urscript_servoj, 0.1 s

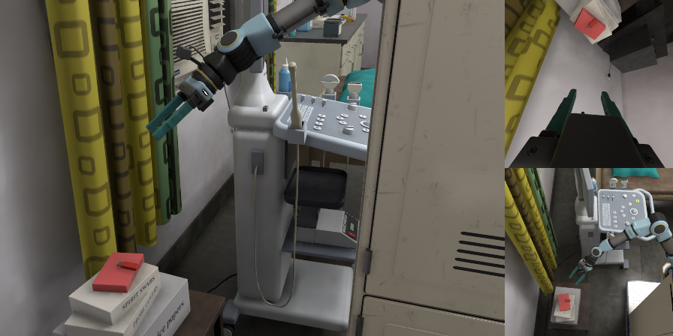R joints 40 36 51 99 30 20 106, 826 -38 543, 57 55 -61, -69 73 1, 48. Torso joints 558. Camera 364 722 851, 28 -86 -42, -95 -30 -1
servoj([0.7042, 0.6274, 0.8873, 1.7304, 0.5315, 0.3543, 1.8562])
rq_move(102)
set_torso([0.558])

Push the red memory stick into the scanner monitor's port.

servoj([0.5414, 0.6224, 0.7578, 1.7775, 0.5600, 0.1478, 1.9627])
